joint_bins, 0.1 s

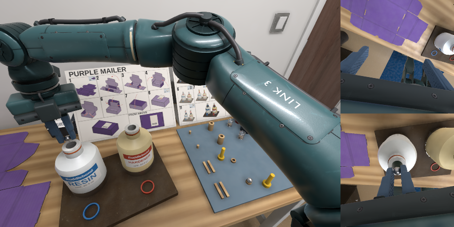R joints 111 -11 -99 61 115 -88 58, 452 128 220, 0 2 -100, 21 -98 -2, 15. L joints -19 131 35 70 125 -110 15, 412 442 423, 0 0 -100, 16 -99 0, 110. Torso joints 346. Base. Head -19 36. Camera 112 -28 489, 76 -26 -59, -32 -95 0

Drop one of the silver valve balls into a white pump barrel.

127 128 128 129 127 129 129 29 128 128 128 128 128 128 128 255 128 128 128 128 128 128
